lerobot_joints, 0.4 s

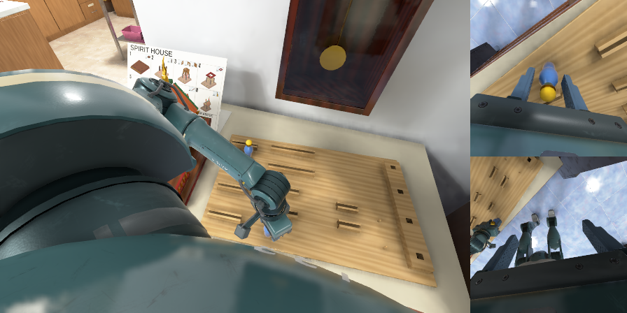R joints 126 44 -98 110 -60 97 -114, 382 -166 455, 0 0 -100, 0 -100 0, 110. L joints 52 53 -96 122 -136 70 -117, 319 189 49, 12 -3 -99, 25 97 0, 47. Torso joints 464. Base. Head 49 49. Camera 81 59 629, 44 50 -75, 75 -66 0
{"right_j1.pos": 125.7, "right_j2.pos": 43.8, "right_j3.pos": -98.3, "right_j4.pos": 109.5, "right_j5.pos": -60.3, "right_j6.pos": 97.2, "right_j7.pos": -114.3, "right_grip.pos": 100, "left_j1.pos": 52.3, "left_j2.pos": 53.3, "left_j3.pos": -95.6, "left_j4.pos": 121.8, "left_j5.pos": -136.4, "left_j6.pos": 70.0, "left_j7.pos": -116.8, "left_grip.pos": 43, "t1.pos": 463.9, "forward.pos": 0.0, "left.pos": 0.0, "turn_left.pos": 0.0, "pan.pos": 48.7, "tilt.pos": 48.6}

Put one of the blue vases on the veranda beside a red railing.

{"right_j1.pos": 125.7, "right_j2.pos": 43.8, "right_j3.pos": -98.3, "right_j4.pos": 109.5, "right_j5.pos": -60.3, "right_j6.pos": 97.2, "right_j7.pos": -114.3, "right_grip.pos": 100, "left_j1.pos": 51.9, "left_j2.pos": 52.9, "left_j3.pos": -95.8, "left_j4.pos": 120.8, "left_j5.pos": -136.7, "left_j6.pos": 69.5, "left_j7.pos": -117.0, "left_grip.pos": 0, "t1.pos": 463.9, "forward.pos": 0.0, "left.pos": 0.1, "turn_left.pos": 0.0, "pan.pos": 48.7, "tilt.pos": 48.6}
